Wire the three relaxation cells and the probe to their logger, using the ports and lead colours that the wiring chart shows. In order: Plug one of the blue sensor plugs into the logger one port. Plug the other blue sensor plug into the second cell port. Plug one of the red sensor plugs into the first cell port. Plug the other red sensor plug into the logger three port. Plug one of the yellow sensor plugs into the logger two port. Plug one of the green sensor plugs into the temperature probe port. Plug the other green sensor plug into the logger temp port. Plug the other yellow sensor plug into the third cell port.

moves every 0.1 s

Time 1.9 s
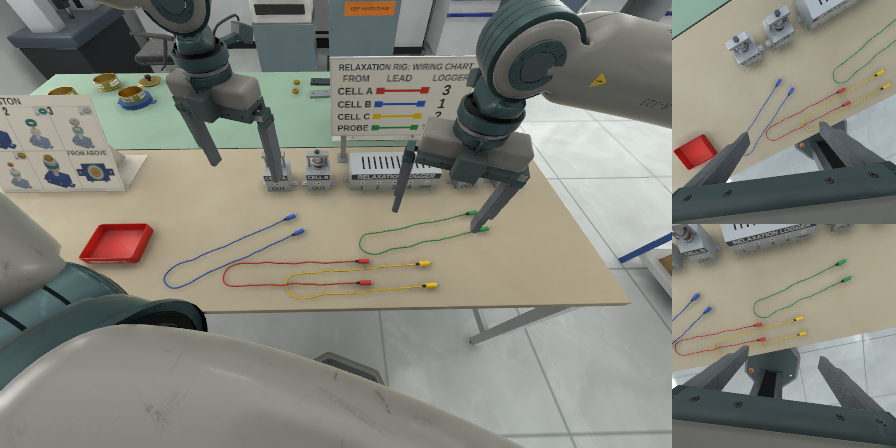C554 R544589321500600500595500469128e625534303 L454583345500600500595500469128e381484316 E519555

R501499499 L501499498
B500503505
B500509518
B500517535
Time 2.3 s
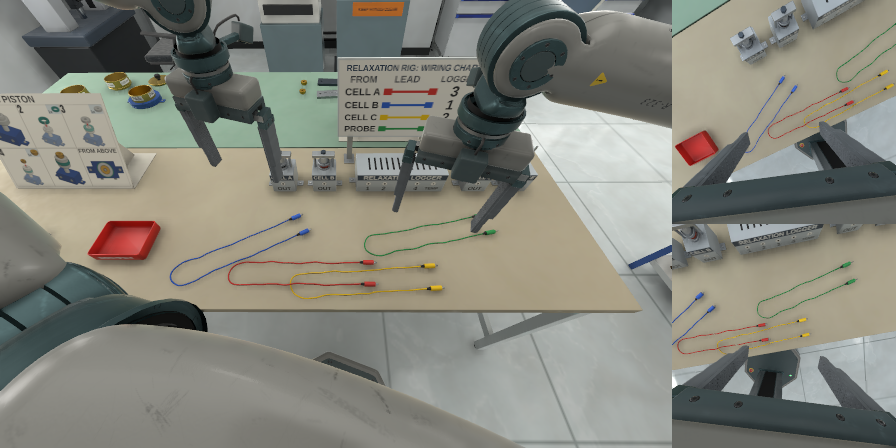C554 R544589321500600500595500469128e624534304 L454583345500600500595500469128e379484316 E519555

R495499499 L495500500 B499525549
B499531560
B499533565
B499533565
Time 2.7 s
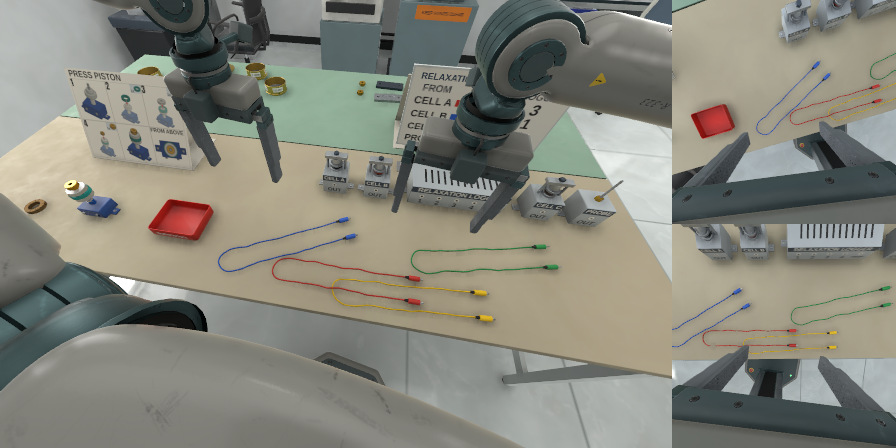C554 R544589321500600500595500469128e626534303 L454583345500600500595500469128e380484315 E519555

B498530560
B499524550
B499517535
B500508517
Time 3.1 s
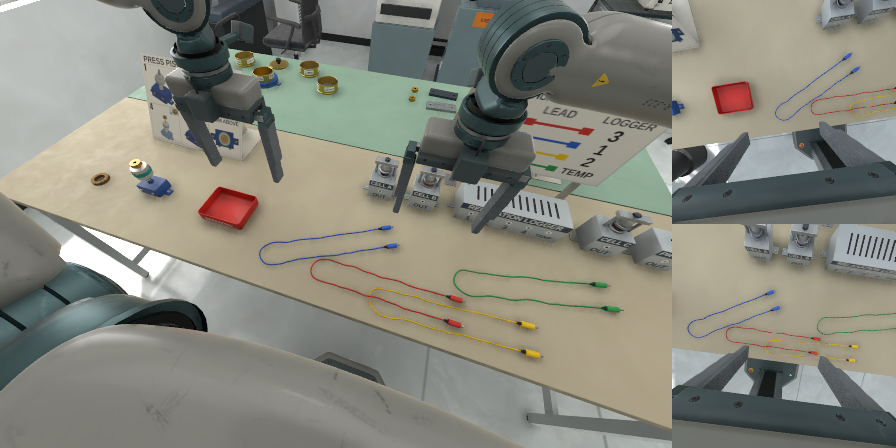C554 R545588321501600499595499469128e628534302 L455583344501600500595499469128e383484316 E519555

hold
R504500499
L502499499
hold
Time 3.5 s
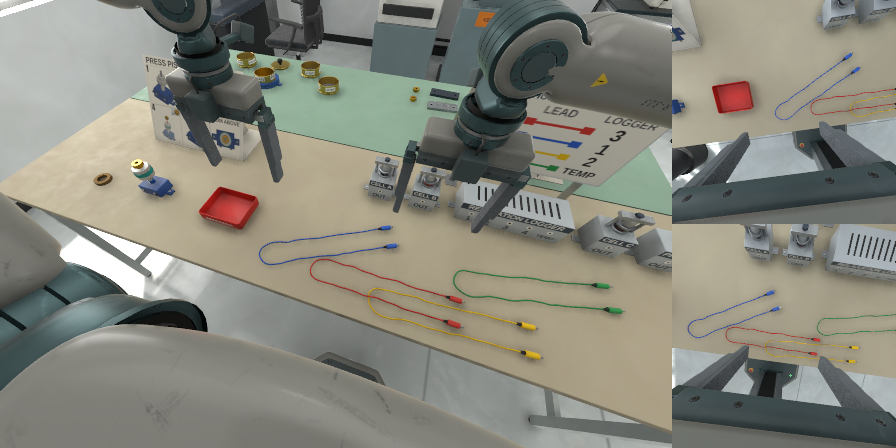C554 R544589321500600500595500469128e625534303 L454583345500600500595500469128e380484316 E519555

hold
hold
hold
hold
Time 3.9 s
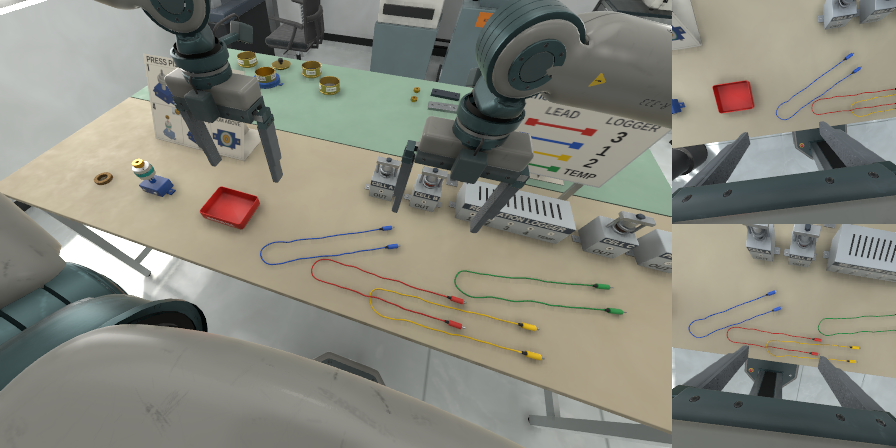C554 R544589321500600500595500469128e626534303 L454583345500600500595500469128e381484316 E519555

hold
hold
hold
hold
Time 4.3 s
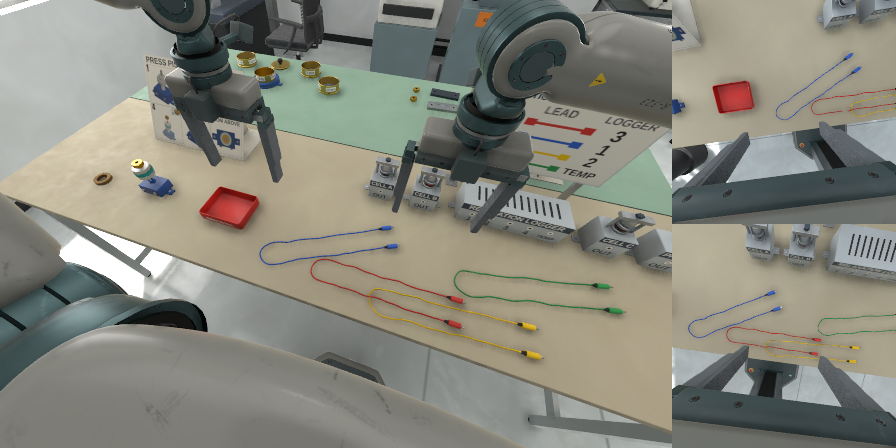C554 R544589321500600500595500469128e625534303 L454583345500600500595500469128e381484316 E519555

E488496
E464488
E438480
E427476
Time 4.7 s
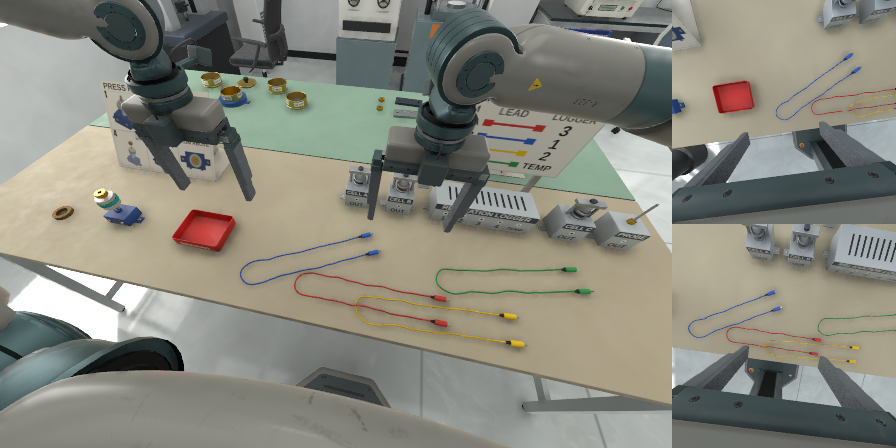C552 R533589325500600500598500481128e616535317 L441584338500600500598500481128e371485300 E512553

E439480
hold
hold
hold
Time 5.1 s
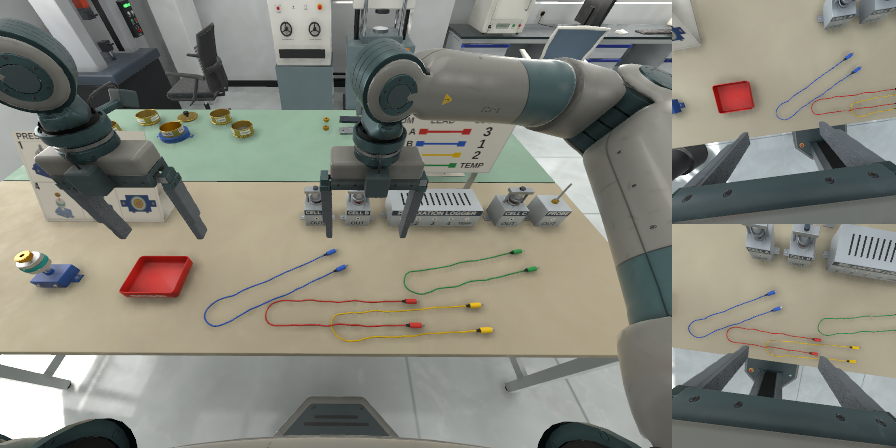C548 R513590328500600500600500502128e596536338 L421585322500600500600500502128e361486270 E500549

hold
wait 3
R501502500500501500500 L499501499
R500506501500504500500 L496503501
R498517506500510500500 L487511504
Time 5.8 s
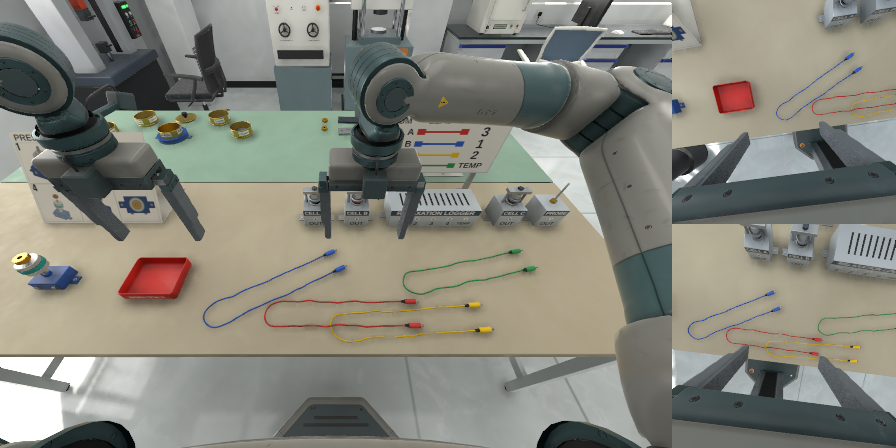C548 R513592329500600500600500499128e596536338 L420586322500600500600500502128e360487270 E500549

R495529511500517500460 L477520507
R491546518500526500460 L463532512
R487560525500534500460 L452542516
R485571529501539500460 L444549519
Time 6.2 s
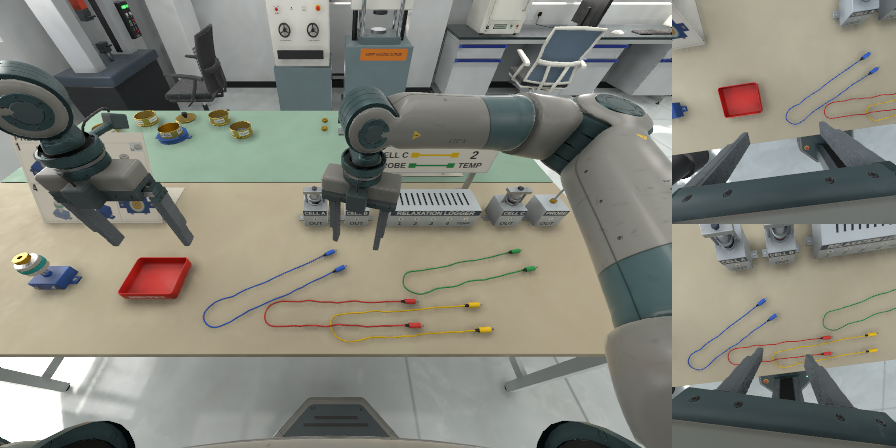C548 R509608336501600499595499469061e594545340 L407597326501600500600499502128e354495269 E500549

R485577531501542500460 L442550519
R486578531501543500500 L448545517
R487575529501542501500 L458536513
R488565525502537501500 L471524508
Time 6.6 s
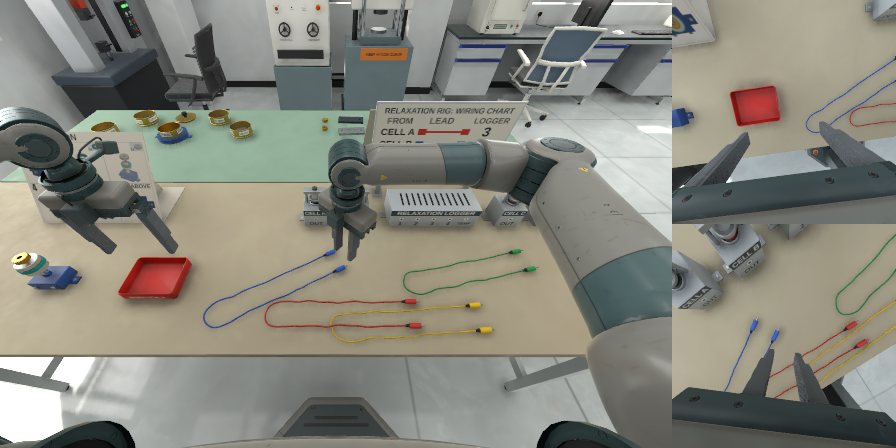C548 R504633346501600498569498428036e589562340 L390612331501600499600499502128e348507267 E500549

R491553520502530501500 L483514505
R494536514501520500500 L492506502
R496521508501512501500
hold
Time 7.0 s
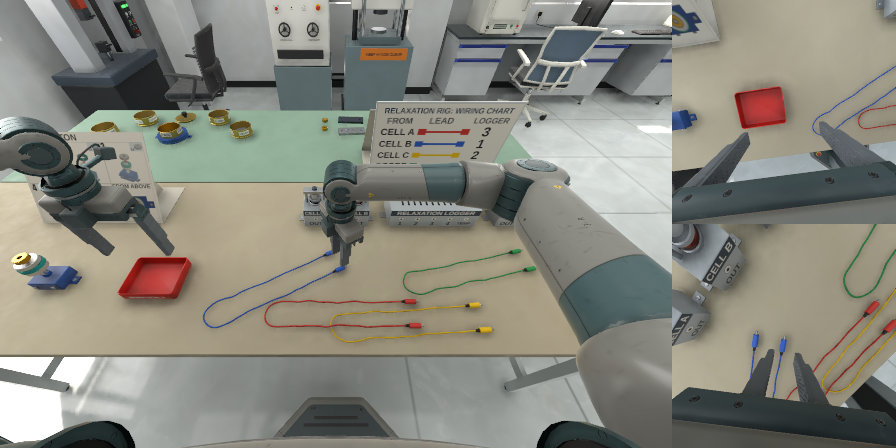C548 R502645350500600499552499414036e586571339 L387615332500600500600500502128e346510267 E500549

hold
R501500500501501500500
hold
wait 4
R501498498 L502497498
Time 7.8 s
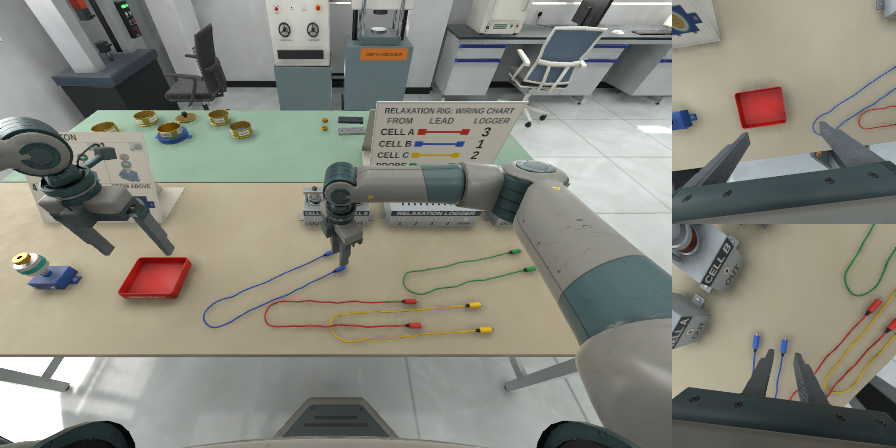C548 R502646351500600500550500413036e586572339 L387615332500600500600500502128e346510267 E500549

R502498498
hold
hold
hold
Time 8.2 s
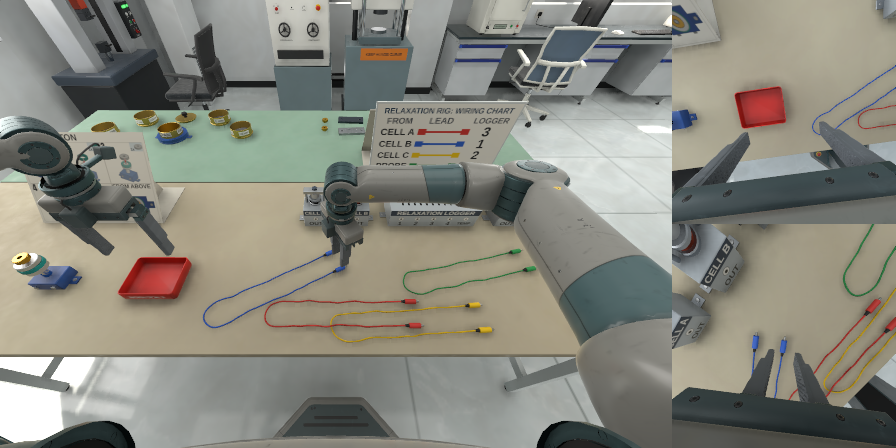C548 R502646351500600500550500413036e586572339 L387614332500600500600500502128e346510267 E500549

R500501499
R500506499
R500516499
R500526499
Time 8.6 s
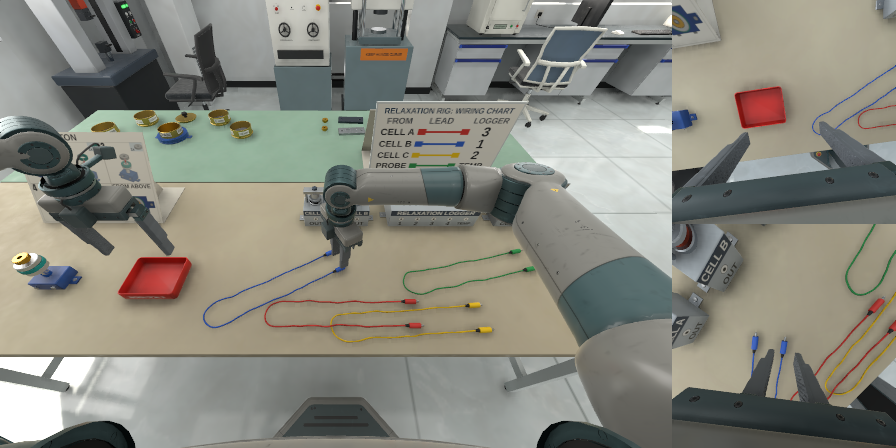C548 R502649351500600500549500413036e586573339 L387614332500600500600500502128e346510267 E500549

R500534499
R500537500
R500530499
R501521499
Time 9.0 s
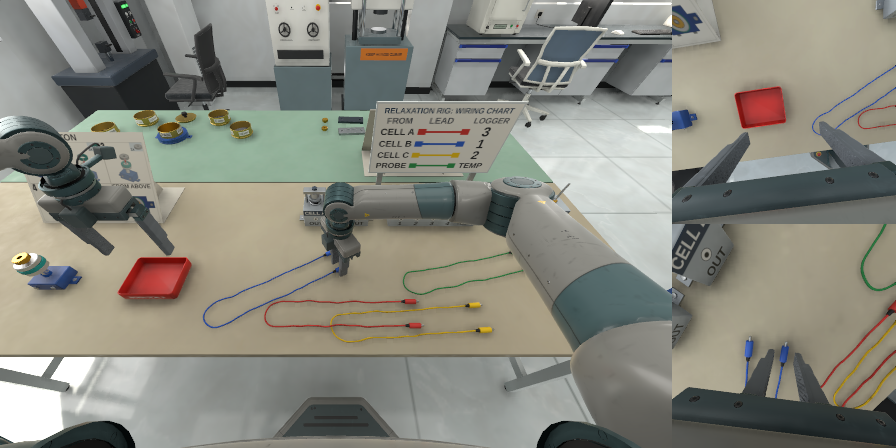C548 R501660351500600499550499413036e584580337 L387614332500600500600500502128e346510267 E500549

R501510499
R501504499
hold
R501500499500501500464
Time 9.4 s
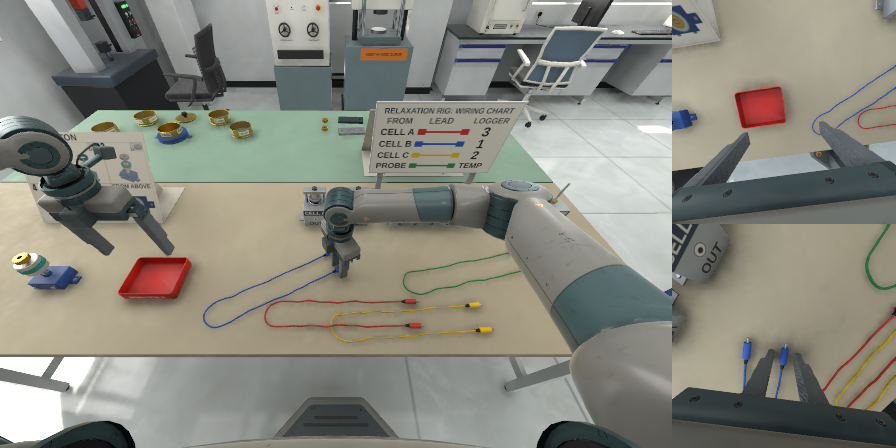C548 R501662351500600500550500413033e584581337 L387614332500600500600500502128e346510267 E500549

R501499499
hold
hold
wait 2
R501495499
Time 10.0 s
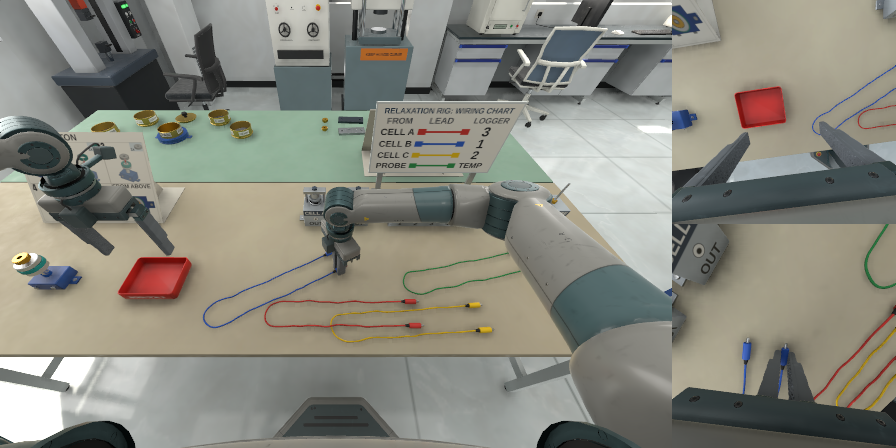C548 R501662351500600500549499413012e584581337 L387614332500600500600500502128e346510267 E500549

R501489499
R503475501500498501500e503482505
R507463502500496500500e507475506
R518459508500490500500
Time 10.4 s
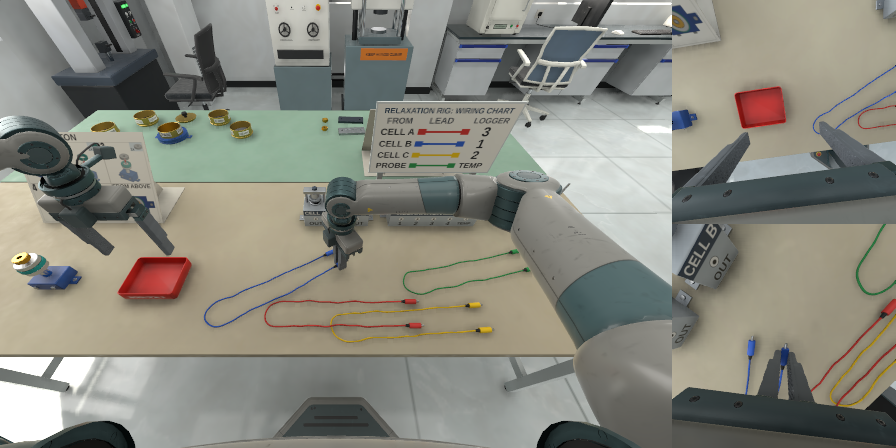C548 R503654351500600500551500414012e586577338 L387614332500600500600500502128e346510267 E500549

R530463513500483500500
R548475522500473500500
R562486529500465500500
R572494535500459500500
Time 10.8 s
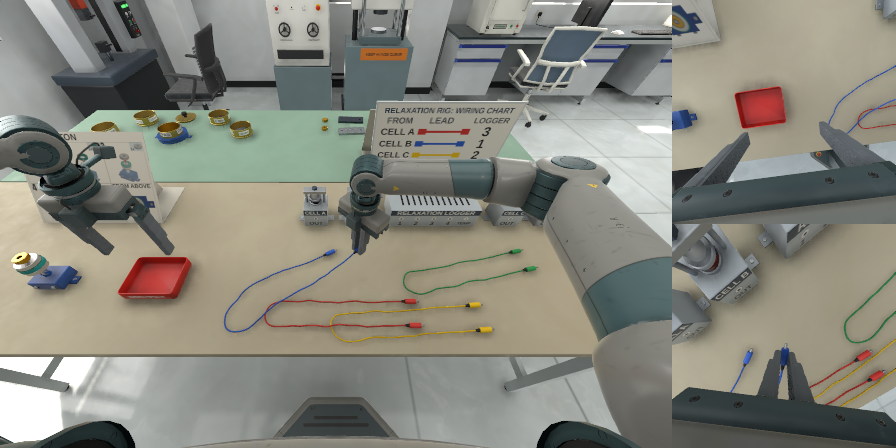C548 R518646360500600500576500435012e597568336 L387614332500600500600500502128e346510267 E500549

R577497537500456500500
R577499538500456499500
R574502538500458499500
R563506537500463499500
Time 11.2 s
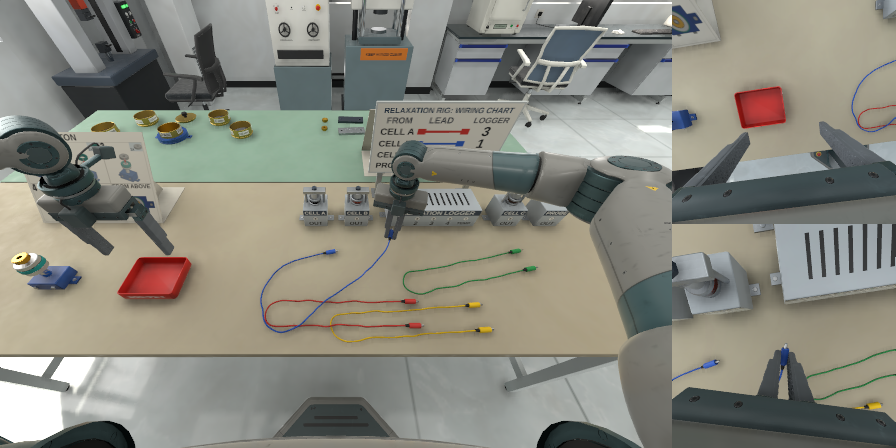C548 R540646371500600499596500473012e613564330 L387614332500600500600500502128e346510267 E500549

R551511535501471500500
R534515530501480499500 L501499499
R520517524501488499500
R509515518
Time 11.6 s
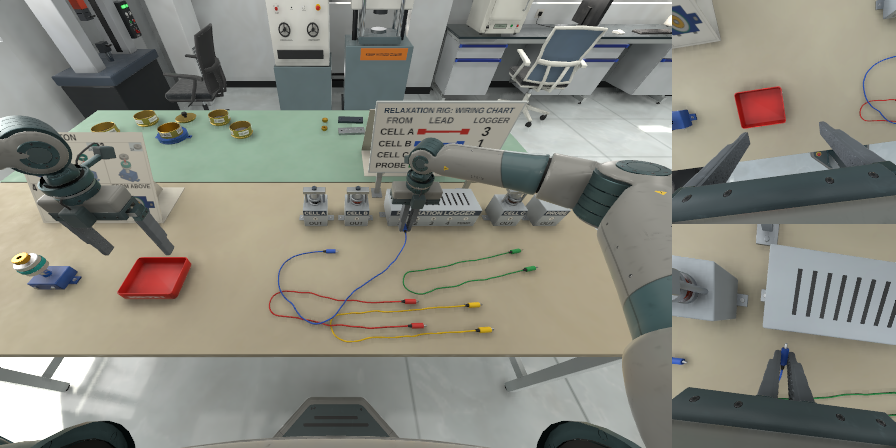C548 R553651383500600499600500501012e616564328 L387614332500600500600500502128e346510267 E500549

R504512512
R501507506
hold
hold
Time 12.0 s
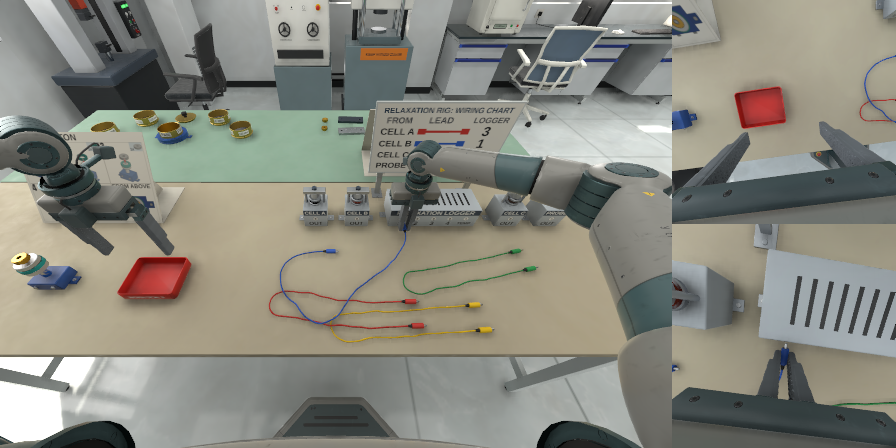C548 R554654386501600500600499502012e614566329 L387614332500600500600500502128e346510267 E500549

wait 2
R500499501500500501500
R499499504
R499499506
R499499506
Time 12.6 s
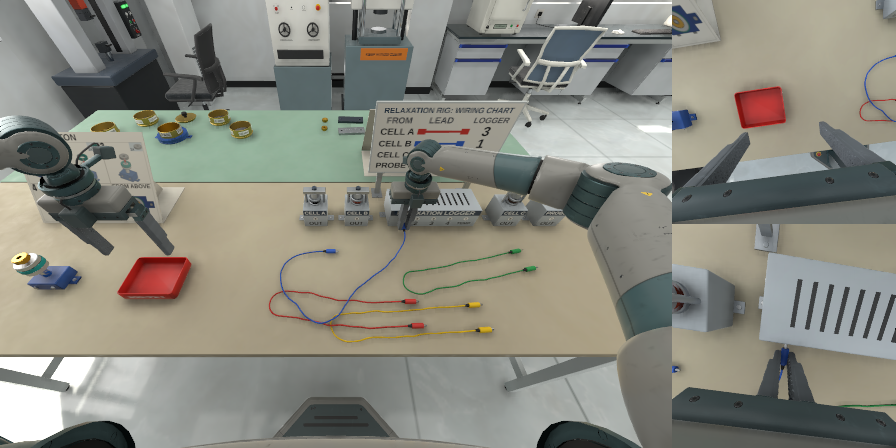C548 R553654387500600499600500502012e613566329 L387614332500600500600500502128e346510267 E500549

R500499506
R500499506
R501499507
R501499507
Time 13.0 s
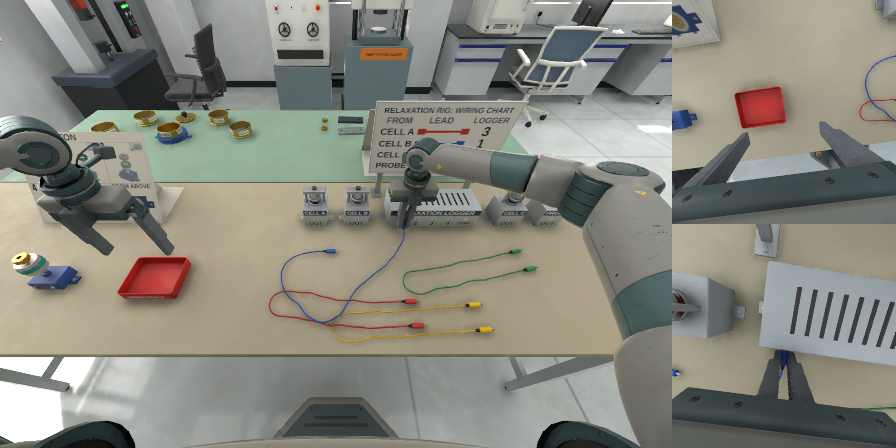C548 R553654389500600499600500502012e611566330 L387614332500600500600500502128e346510267 E500549

R501499508
R501499509
R501499511
R501499512
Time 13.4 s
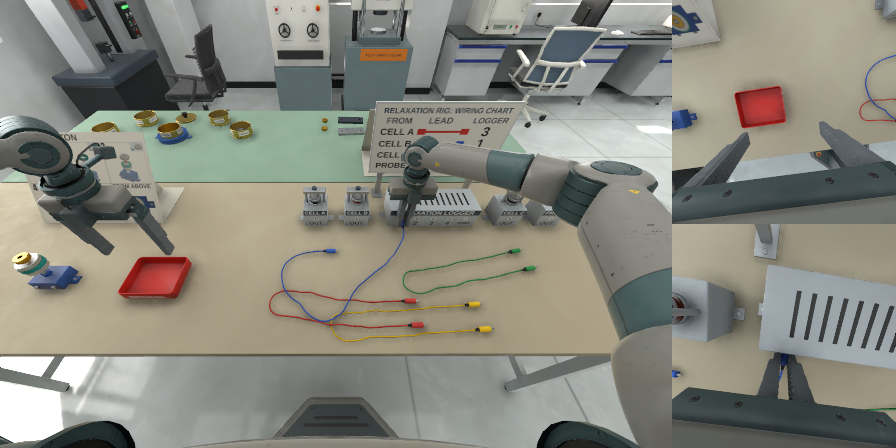C548 R553654391500600498600500503012e610567332 L387614333500600500600500502128e346510268 E500549

R501499513
R501499512
R501500500500500500500
R501500500502500500500
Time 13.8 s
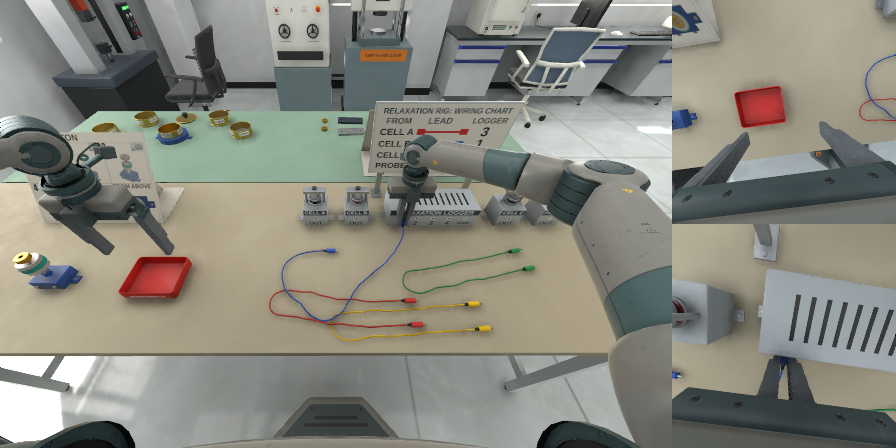C548 R553654392500600497600500503012e608567333 L387614333500600500600500502128e346510269 E500549

hold
hold
hold
hold
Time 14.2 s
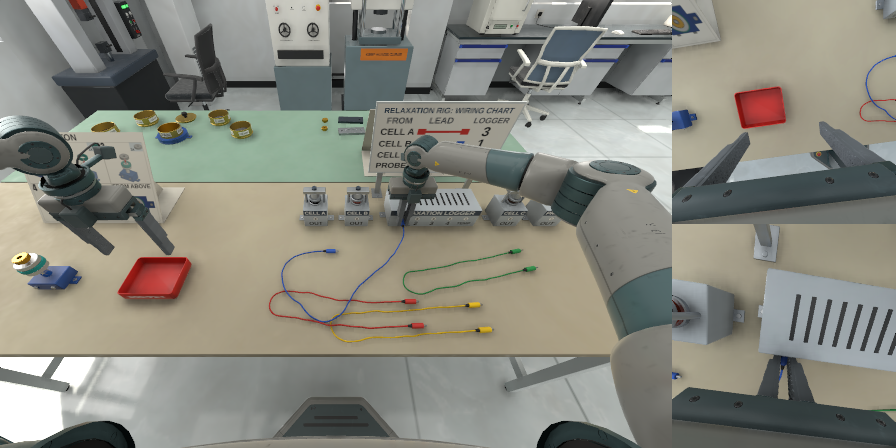C548 R553654391501600498600499503012e609567332 L387614332500600500600500502128e346510267 E500549

R500499500502500500500
R500499498
hold
R500499497501500501500
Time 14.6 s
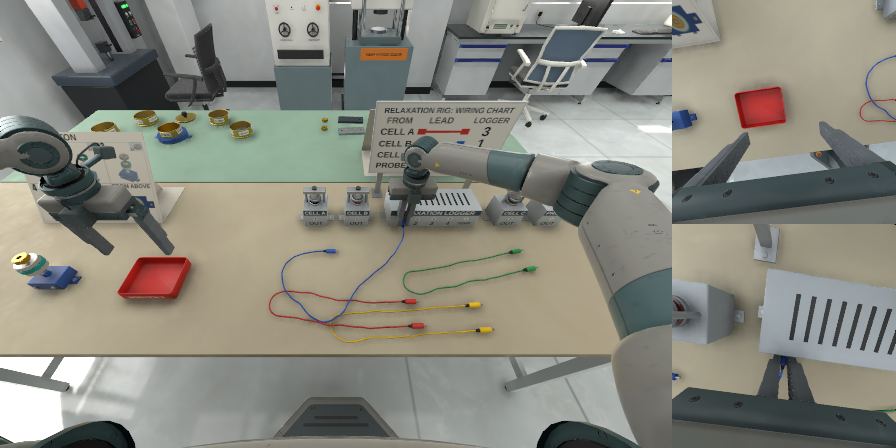C548 R553654391501600499600499502012e610566331 L387614332500600500600500502128e346510267 E500549

hold
hold
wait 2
R501499499500500500500
hold
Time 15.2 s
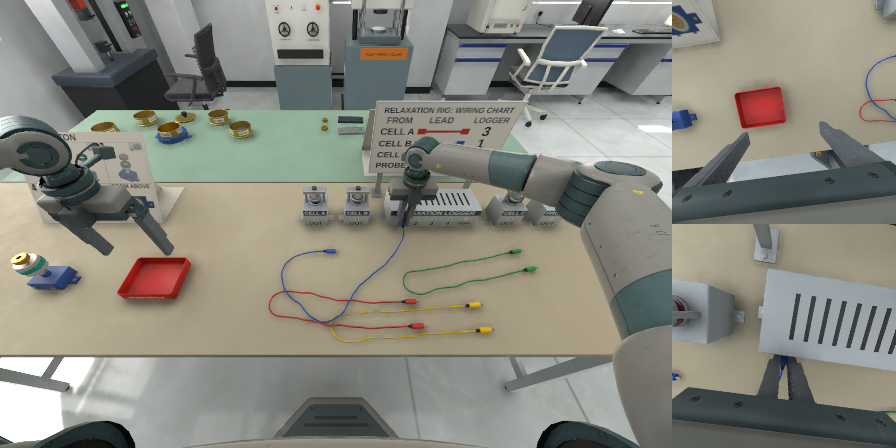C548 R553654391500600500600500502012e611566330 L387614332500600500600500502128e346510266 E500549

hold
hold
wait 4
R501499499500500500520
hold
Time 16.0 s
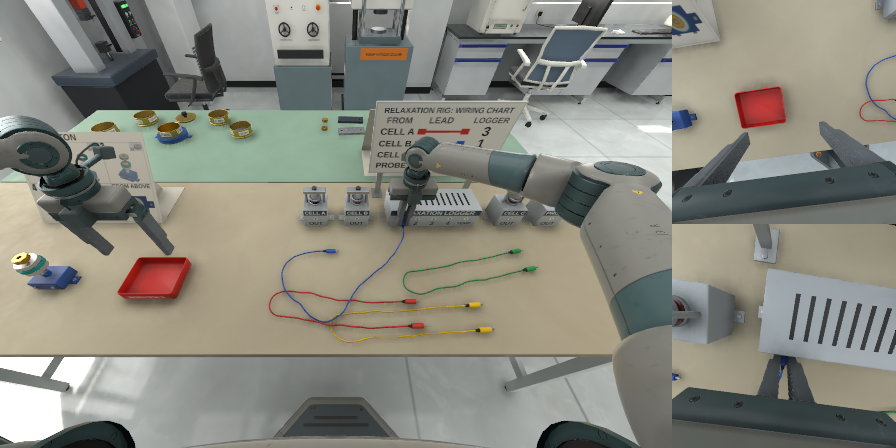C548 R553654391500600500600500502024e611567331 L387614332500600500600500502128e346510267 E500549

hold
hold
R500499498
R500496494
R500492489
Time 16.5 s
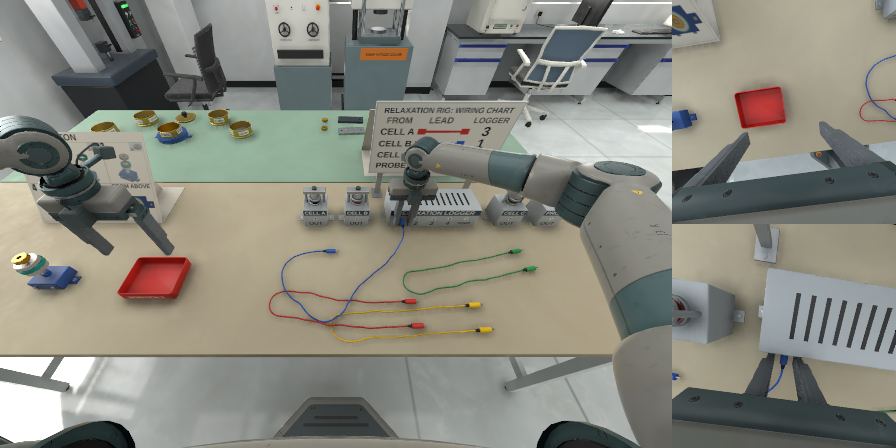C548 R553654391500600500600500502032e611566331 L387614332500600500600500502128e346510267 E500549

R499484480499501500500
R495479472499504500504
R486479470500511500500
R475483473500520500500
